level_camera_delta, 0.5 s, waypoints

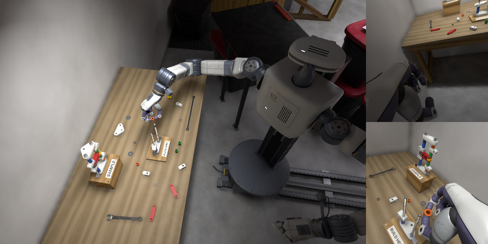R -185 939 643, 8 92 -37, -94 -6 -34, 5, tips 18 32 107, 18 59 108, 7 45 63, -10 43 56, -22 42 51. L 357 1018 194, -11 94 33, 97 3 23, 16, tips 18 -26 107, 17 -68 108, 6 -44 74, -10 -40 66, -21 -39 59. Base. Camera 1157, -3 83 56, 100 4 0

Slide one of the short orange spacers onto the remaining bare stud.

R503504492500500500495t500506496i501492496m500500500r500500500l500500500 L500500500500500500499t500500500i501500500m500500499r500500500l500500500 B500500500
